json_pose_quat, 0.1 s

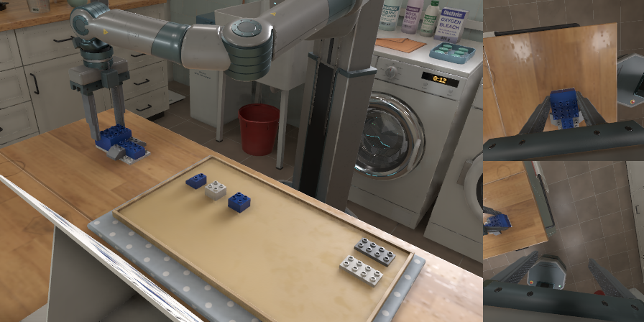R 654 -151 1114, 0 0 -100, 0 -100 0, 128. L 720 159 903, 0 0 -100, -89 -45 0, 63. Base. Camera 847 1099 1390, -40 -75 -53, -89 45 4
{"right": {"position": [0.654, -0.151, 1.114], "rotation": [0.001, -1.000, 0.000, -0.001], "gripper": 0.128}, "left": {"position": [0.720, 0.159, 0.903], "rotation": [0.000, 0.851, -0.524, 0.000], "gripper": 0.063}, "base": [0.000, 0.000, 0.000]}

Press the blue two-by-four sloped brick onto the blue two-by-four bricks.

{"right": {"position": [0.655, -0.151, 1.113]}, "left": {"gripper": 0.075}}
